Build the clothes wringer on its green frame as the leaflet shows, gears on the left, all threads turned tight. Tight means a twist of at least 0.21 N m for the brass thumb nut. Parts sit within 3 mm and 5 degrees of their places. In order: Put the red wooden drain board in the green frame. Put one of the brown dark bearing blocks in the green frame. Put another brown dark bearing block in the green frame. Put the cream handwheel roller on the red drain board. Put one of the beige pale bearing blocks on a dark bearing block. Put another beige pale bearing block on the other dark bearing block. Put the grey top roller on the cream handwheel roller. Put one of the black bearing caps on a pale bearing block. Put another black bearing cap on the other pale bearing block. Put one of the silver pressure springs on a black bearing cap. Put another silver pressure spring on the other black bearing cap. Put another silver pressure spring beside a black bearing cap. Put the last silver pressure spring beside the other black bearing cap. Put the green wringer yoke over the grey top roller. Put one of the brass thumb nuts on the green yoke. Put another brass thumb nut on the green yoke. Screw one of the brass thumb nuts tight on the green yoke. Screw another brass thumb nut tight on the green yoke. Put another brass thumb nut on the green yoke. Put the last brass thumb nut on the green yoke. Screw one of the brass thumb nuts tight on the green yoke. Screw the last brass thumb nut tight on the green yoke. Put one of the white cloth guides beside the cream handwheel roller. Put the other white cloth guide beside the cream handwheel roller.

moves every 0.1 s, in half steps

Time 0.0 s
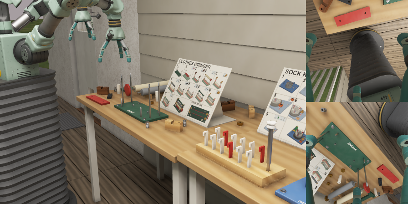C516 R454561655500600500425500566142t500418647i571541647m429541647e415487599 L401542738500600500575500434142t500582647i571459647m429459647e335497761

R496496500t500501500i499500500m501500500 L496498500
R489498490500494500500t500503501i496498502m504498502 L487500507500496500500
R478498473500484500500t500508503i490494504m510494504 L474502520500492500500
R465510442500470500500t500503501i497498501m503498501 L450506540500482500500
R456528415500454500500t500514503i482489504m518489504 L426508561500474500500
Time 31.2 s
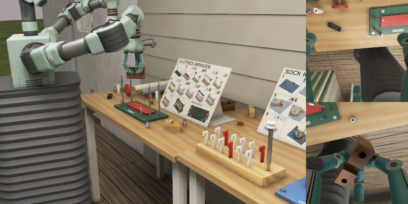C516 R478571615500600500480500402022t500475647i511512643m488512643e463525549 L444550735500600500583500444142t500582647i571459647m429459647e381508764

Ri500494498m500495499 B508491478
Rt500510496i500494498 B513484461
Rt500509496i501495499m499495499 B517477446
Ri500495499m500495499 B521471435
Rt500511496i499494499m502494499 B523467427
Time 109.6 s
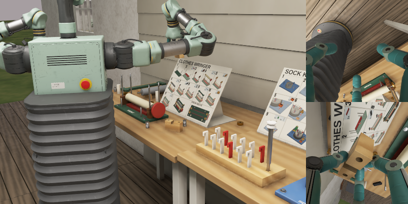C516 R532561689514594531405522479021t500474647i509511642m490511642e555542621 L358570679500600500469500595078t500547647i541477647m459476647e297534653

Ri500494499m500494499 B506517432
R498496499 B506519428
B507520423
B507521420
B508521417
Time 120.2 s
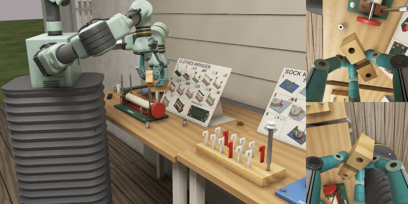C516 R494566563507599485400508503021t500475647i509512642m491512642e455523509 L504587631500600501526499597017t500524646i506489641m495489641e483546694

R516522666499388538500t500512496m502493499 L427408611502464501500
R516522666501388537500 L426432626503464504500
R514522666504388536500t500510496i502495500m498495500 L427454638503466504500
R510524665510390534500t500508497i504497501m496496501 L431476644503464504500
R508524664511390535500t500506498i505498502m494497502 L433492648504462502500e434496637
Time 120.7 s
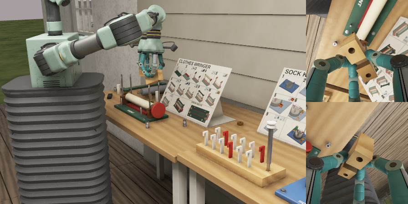C516 R497571597491599486431484430022t500474647i510512643m490512643e475519538 L490576658499600502501498600017t500524646i506489641m495489641e476539718

R506526665516390535500t500505498i506498502m494498502 L432504650504460502500e421502642
R504528664518388534500t500504498i505498501m494498501 L433510648504458502500e409504638
R499532664523390534500t500503499i504498501m496499501 L433512648502458501500
R497534660526392533500i501498500m499498500 L433514645502458501500
R495534650528398532500t500506498i495496497m505496497 L433516645504460502500
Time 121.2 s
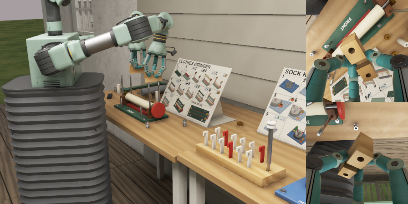C516 R498578632476596487506488401028t500473647i515512645m484512645e484521571 L476578689498600502471497596017t500524646i506489641m495489641e457541747

R493532636527406530500t500509497i492495496m509495496 L433514641504462502500
R495526607524426523500m508496496 L436512629504466500500
R495518576519446516500t500509497 L442510614504470500500
R497508541513470509500i497497499m502496499 L453506588504476500500
Rt500507498i500498500m499497500 L465504563502482501500
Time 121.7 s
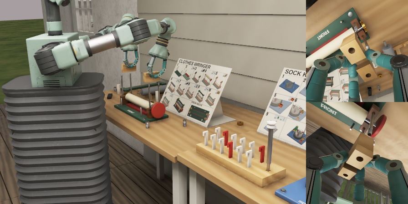C516 R497582652468594488549505413022t500474647i511512644m490512643e483526595 L465581715497600504450495587017t500524646i506489641m495489641e430544766

Rt500505499i501498500m498497501 L480500535502490501500
Rt500504499i503498500m497498501
R497498496501500498500i504498501m496498501
R496498498i506497501m494497501
Ri505498501m494498501
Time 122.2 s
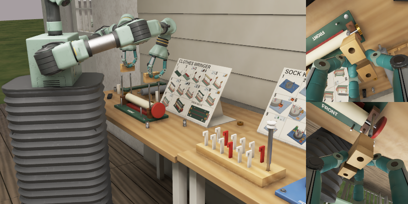C516 R497583652468594488550506414027t500474648i515512645m486512645e483526596 L463582718496600504448495585017t500524646i506489641m495489641e425544768

Rt500503499i504499501
Rt500504499i500498500m500498500
Rt500507498i495496498m505496498
R496498494t500508497i493495497m508495497 L498498495
Rt500507497i494496497m506496497 L499498493
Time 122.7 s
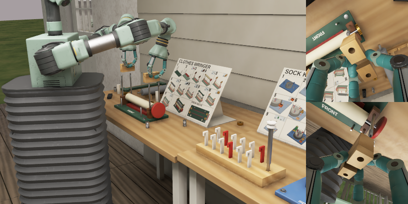C516 R497583651468594488550506414025t500475647i513512644m487513645e483526596 L463582718497600504448495585017t500524646i506489641m495489641e425544768

R496498494t500505498i499498499m501498499
Rt500504498i502498500m498498500
Rt500504499
Rt500505499i500497500m500497500
Rt500507498i496496499m503496499
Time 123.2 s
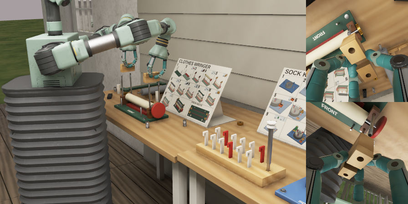C516 R497583651468594488550506414026t500474647i514513644m487513645e483526595 L463582718497600504448495585017t500524646i506489641m495489641e425544768

Ri496496498m503496498 L496498495
R501498498498500499500t500505498i499498499m500498499 L492500494500498500500
R504500500497500496500t500504498i502498500m498498500 L490502493
R506500501t500503499i503498501m497499501 L488504492
R508502502498498495500t500504499m499498501 L488504492
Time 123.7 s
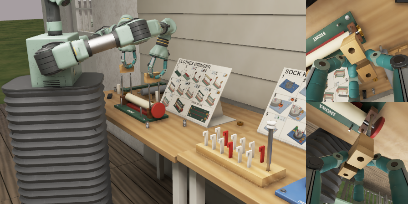C516 R498583651470594487550504414027t500474647i514513645m486513645e482526596 L462583717496600504447495585017t500524646i506489641m495489641e425545768

R509502500498498495500t500506498i499497499m502496499 L487504491
R507502499t500505498 L488504492
R503502499t500504499i500498500m499498500 L492504494
R498504499i502499500m498498500 L496506495
R496508498i501498500m499498500 L497508496
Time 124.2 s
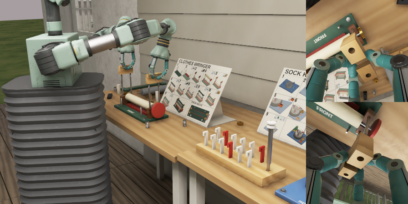C516 R500584652472595486551503414027t500474647i514513645m486513645e482526598 L461584716496600504447495585017t500524646i506489641m495489641e425545768

R497510496i502498500m498498500 L497510496
R496510495t500503499i503498501m497498501 L497510496
R496508495i503499501
L496502498
R496500498
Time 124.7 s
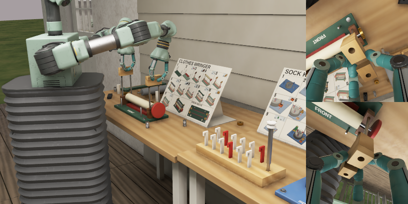C516 R499586652472595486551503414029t500474648i516513646m484513646e483527597 L461586716496600504447495585017t500524646i506489641m495489641e425547768

Ri502498500m498498500 L498498499
hold
Ri501498500
Ri498498499m502497499
Rt500504499i495497498m504497498 L497498496
R497510496500500496500m505497498 L497510496
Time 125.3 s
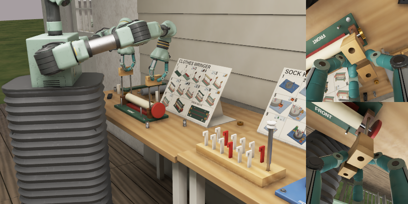C516 R499586652472595486551503414030t500474648i517513646m483513646e482527598 L461587716496600504447495585017t500524646i506489641m495489641e424547769

R497526496502502492500m503498499e510528489 L497526496
R496550495506502483500i500499500m500498500 L498548499
R494566495514500473500i502499500m498499500 L499564497
R492576494518500464500t500503498 L497574496
R489580495522500462500i503499500m498498500 L497578496
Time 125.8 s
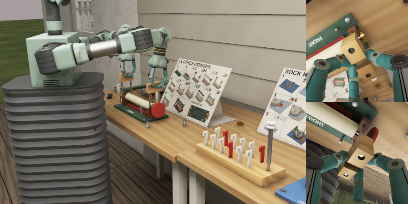C516 R499597652485598491551500414029t500474648i516513645m484513645e486535590 L461597716496600504447494585017t500524646i506489641m495489641e423551769

R491578495518500469500t500503499i500498500m500498500 L496578498
R493578496513500480500t500506498i495497498m504496498 L498576499
R496568498t500510497i489494495m510494495 L496562498
R496556498503500495500t500515494i489490494m511490494 L498544499
R496534498501500498500t500514495i495491497m507491496 L499530497
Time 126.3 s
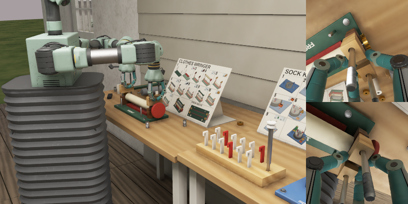C516 R499613652500600500550500414022t500475647i511512643m489512643e488546583 L461612716496600504447494585017t500524646i506489641m495489641e421557769

Rt500510496i499496499m502495499 L499522497t500474487i484516486m516516486
Rt500504499i500498500m500498500 L497514496t500489496i493507495m507507495
Rt500499500i501500500m499500500 Lt500501500i501500500m499500500
Rt500498500i502501500m497501500 Lt500502500i502499500m498499500
R499498497t500497500i503501500m496501500 Lt500502499i502499500m498499500
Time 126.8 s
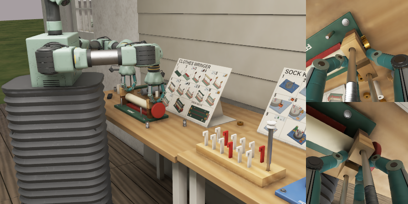C516 R499615652500600500551500414025t500473647i511513644m489513644e488547583 L461615716496600504447495585021t500527647i507488642m493488642e421559769

Rt500496500i504502500m495502500 Lt500503499i503498500m497498500
Rt500493499i512504501m488504501 Lt500508500i514495503m486495503
Rt500496499i513503502m488503502 Lt500508500i517496504m482496504
Ri511502502m489502502 Lt500503501i515497504m484497504
Ri507501502 Lt500499500i509499502m490499502
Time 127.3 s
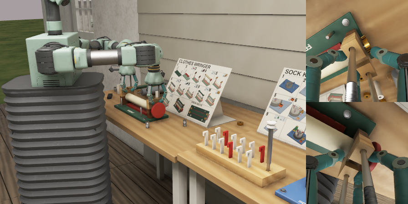C516 R499615652500600500551500414045t500467646i525516645m475517645e488548583 L461615716496600504447495585045t500535647i523484645m477484645e421559769

Rm496500501 Li505500501
Lm497500501
Ri501500500
Li501500500
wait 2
R496478498 L498480499i501500500
R496458498 L498458499
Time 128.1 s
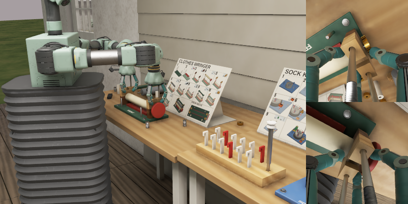C516 R499615651500600500551500414050t500467646i528517647m472516646e488547583 L461615716496600504447495585050t500533647i528484646m472483647e421558769

R499424497 L504426502
R501402494500498500500 L509402505t500501500i502499500m499500500
R506376488500496500500e492422494 L521380515
R508360479500492500500e488412489 L534366526t500503500i502498500m497499500
R510350467500488500500e482404477 L548360538498502499500t500502500
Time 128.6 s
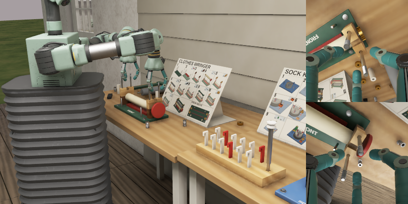C516 R500595650500600500552500415050t500467646i528517647m472516646e487534581 L464595718497600504447495585053t500535647i530483646m471483647e423551769

R508350453500484500500e478402469 L560364546t500504500i503498500m496498500
R505362428500478500500 L573384560498502499500
R502384404500474500500 L585414575498502499500t500504500i503498500m497498500e521436486
R496426377500466500500 L594466588i503499500
R491468359499462502500 L598516595499504497500t500503500i504498500m497498500
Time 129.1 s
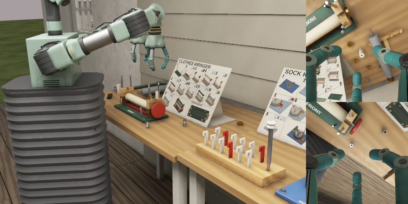C516 R501568635501600500565500424050t500467646i528517647m472516646e482516567 L480574731497600502448497585063t500540647i534480646m466481647e426538767

R492508348499460502500 L592560597t500503500m497498500
R493530346499460502500 L588584596502504496500t500504500i503498500m496498500
R496538345500460500500 L583598592500504496500t500504500i503498500m496498500
R496540350500458500500 L579604587t500504500i503498500m497498500
R492540361500458500500 L575614577500504496500t500503500i504498500m497498500
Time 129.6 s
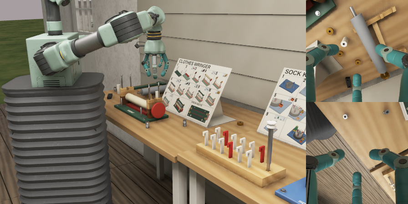C516 R501573604500600500584500446050t500467646i528517647m472516646e474518538 L499589751498600500450499587073t500545647i538478646m461478647e431544765

R487540376499462502500 L573618564t500503500i504498500m497498500
R486536405497468501500 L568618552500504496500t500503500
R486528430497478501500 L560610542m498498500
R490514461498486499500 L545590530
R494504481500494500500 L530566520
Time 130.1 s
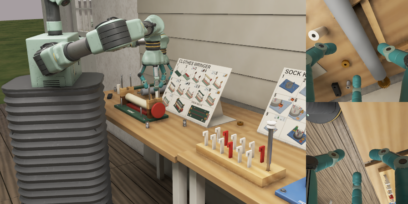C516 R498580584500600500594500466050t500467646i528517647m472516646e466522522 L513612763499600499452500588081t500548647i542476646m459476647e442553760

L515538510
L505516503
R498498499
hold
hold
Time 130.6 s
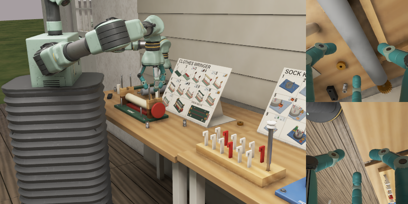C516 R498580584500600500594500467050t500467646i528517647m472516646e466522521 L515617764500600500452500588081t500549647i542476646m458475647e444556758

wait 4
R498498499
hold
hold
L496510495
L494524495
L494540495
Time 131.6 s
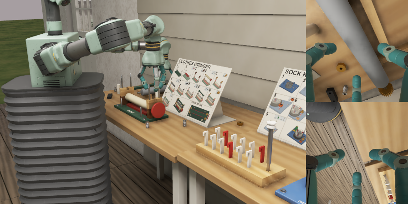C516 R498580584500600500594500467050t500467646i528517647m472516646e466522521 L515620764500600500452500588081t500549647i542476646m458475647e444557758

L496546495m499500500
L497550496
L499548497
L498542499
L498534499
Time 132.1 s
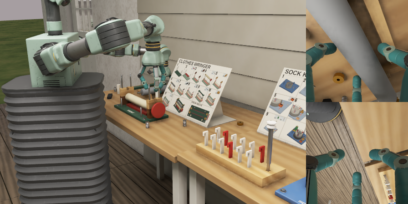C516 R498580584500600500594500467050t500467646i528517647m472516646e466522521 L515631764500600500452500588081t500549647i542476646m458475647e444562757

L496526498
L497518496
L496510498
hold
hold
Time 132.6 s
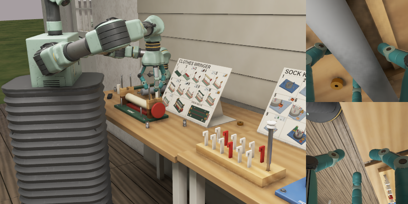C516 R498580584500600500594500467050t500467646i528517647m472516646e466522521 L514634764500600500452500588081t500549647i542476646m458475647e444564756

Lt500496500i496502500m503502500
Lt500495500m504503500
Lt500495500i496502500
Lt500495500i496502500m504503500
Lt500495500i496503500m505502500
Lt500495500i496503500m505502500
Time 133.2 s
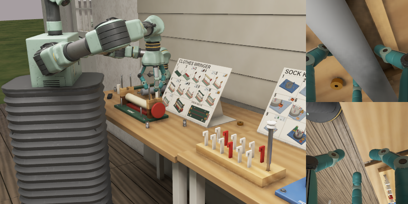C516 R498580584500600500594500467050t500467646i528517647m472516646e466522521 L514634764500600500452500588068t500541647i536479646m463479647e444564757

Lt500495500i496503500m505502500
Lt500495500i496502500m505503500
Lt500495500i496502500m505503500
Lt500495500i496502500m505503500
Lt500495500i496502500m505503500
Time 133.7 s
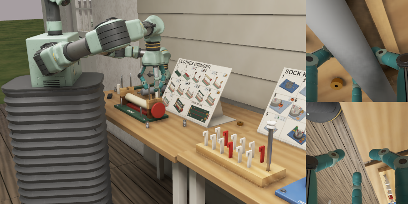C516 R498580584500600500594500467050t500467646i528517647m472516646e466522521 L514634764500600500452500588055t500534647i531482647m469482647e444564757

Lt500495500i496502500m505503500
Lt500501500i496502500m505503500
Lt500501500i496502500m505503500
Li496502500m505503500
Li496502500m505503500
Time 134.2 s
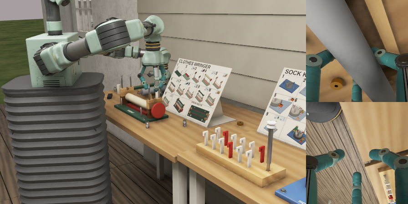C516 R498580584500600500594500467050t500467646i528517647m472516646e466522521 L514634764500600500452500588044t500533647i526485646m477486647e444564757

Li496502500m505503500
Li496502500m505503500
Li496503500m505503500
Li496503500m505503499
Li496503500m505503499
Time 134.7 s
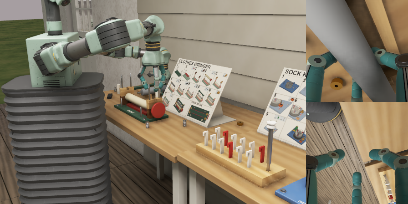C516 R498580584500600500594500467050t500467646i528517647m472516646e466522521 L514634764500600500452500588033t500533647i520489647m484491647e444564757

Li496502500m505503500
Li496502500
Li496502500m505503500
Li496502500m505504499
Li496502500m506504499
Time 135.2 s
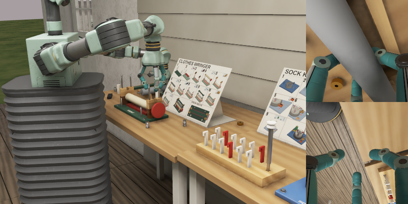C516 R498580584500600500594500467050t500467646i528517647m472516646e466522521 L514634764500600500452500588025t500533647i514492647m490493648e444564757

Li496503500m506504499
Li495503500m506504499
Li495503500m505504499
Li495503500
Li494504499
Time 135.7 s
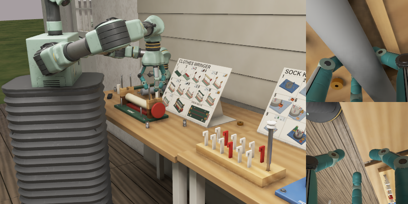C516 R498580584500600500594500467050t500467646i528517647m472516646e466522521 L515634764500600500452500588019t500534647i509494648m494494648e444564756

Lt500493498i492505495m509507494
Lt500479492i477514481m524516480
Lt500467485i466520466m536523464
Lt500465482i464521461m538523458
Lt500467483i465520464m537522460
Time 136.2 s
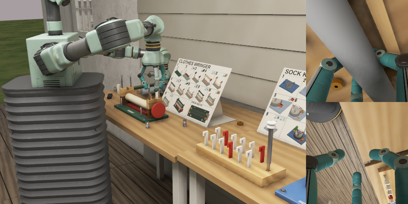C516 R498580584500600500594500467050t500467646i528517647m472516646e466522521 L514635764500600500452500588011t500529645i505498644m496497645e444565757

hold
Lt500468484
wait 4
L497490496
L497488496
hold
hold
hold
L499476497
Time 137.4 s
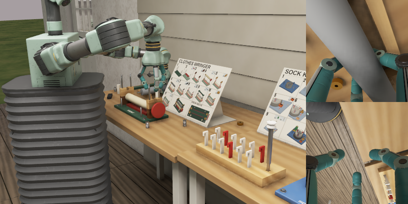C516 R498580584500600500594500467050t500467646i528517647m472516646e466522521 L514634764500600500452500588011t500529645i505498644m496497645e444564757

L497456496500502500500
L493430496500510500500
L487410495500520500500
L475392496500540500500
L468384493500556500500
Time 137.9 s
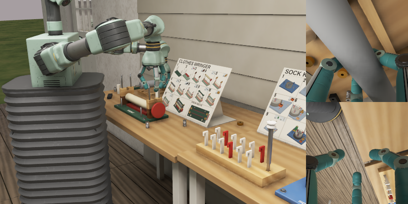C516 R498580584500600500594500467050t500467646i528517647m472516646e466522521 L513622763501600500461501592011t500529645i505497644m496497645e442558759

L460380491502568501500
L458382485501574503500
L455384482501576503500
L456388475499576502500
L456392471500574500500
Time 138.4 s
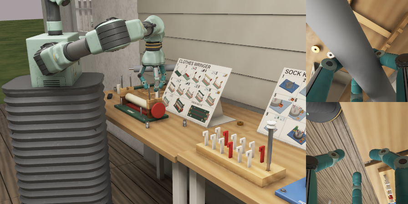C516 R498580584500600500594500467050t500467646i528517647m472516646e466522521 L506601762500600500506500600011t500529645i505498644m496497645e434546764

L456396464500574500500
L455402457500576500500
L455410448502576501500
L456422437502576501500
L458434429502574501500
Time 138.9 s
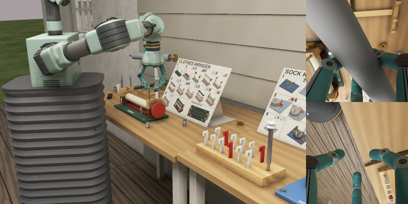C516 R498580584500600500594500467050t500467646i528517647m472516646e466522521 L496580752501600500562500579011t500529645i505498644m496497645e428537766

L462450420499574502500
L465466415499574502500
L469482415499576502500
L473492421500576500500
L477498430500576500500
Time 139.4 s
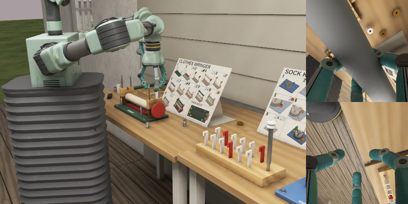C516 R498580584500600500594500467050t500467646i528517647m472516646e466522521 L489574736500600499594500535011t500529645i505498644m496497645e428533766

L481500441500574500500
L483502449501574498500
L485502454501574498500
L487502460501574498500
L490500463500574500500
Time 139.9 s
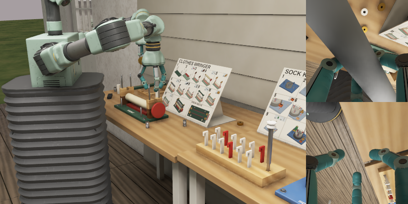C516 R498580584500600500594500467050t500467646i528517647m472516646e466522522 L486576725500600500598500482011t500529645i505498644m496497645e430533765

L490500468500574500500
L490500468500574500500
L489502469498576499500
L490502468499574497500
L491502469499574497500
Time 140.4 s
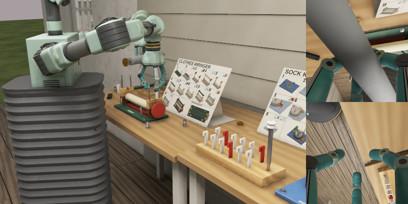C516 R498580584500600500594500467050t500467646i528517647m472516646e466522522 L484578719500600499574500433011t500529645i505498644m496497645e431532764

L491502469501574498500
L491502469501576498500
L492502467500576500500
L490504466498574499500
L491504464498574499500
